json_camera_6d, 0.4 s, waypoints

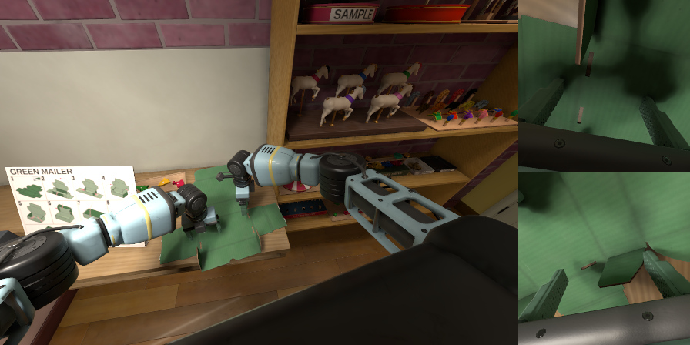R -62 123 719, -1 73 68, -7 -68 73, 95. L -205 233 665, 0 75 67, 95 -20 23, 95. Base. Camera 631, 0 -75 -66
{"right": {"position": [-0.062, 0.123, 0.719], "rotation": [-0.997, 0.042, -0.060, -0.073, -0.680, 0.730], "gripper": 0.095}, "left": {"position": [-0.205, 0.233, 0.665], "rotation": [-0.306, -0.635, 0.710, 0.952, -0.203, 0.229], "gripper": 0.095}, "base": [0.000, 0.000, 0.000]}

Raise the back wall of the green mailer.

{"right": {"position": [-0.051, 0.136, 0.689], "rotation": [-0.998, 0.041, -0.052, -0.067, -0.666, 0.743], "gripper": 0.093}, "left": {"position": [-0.205, 0.247, 0.677], "rotation": [-0.307, -0.634, 0.710, 0.952, -0.201, 0.231], "gripper": 0.095}, "base": [0.000, 0.000, 0.000]}
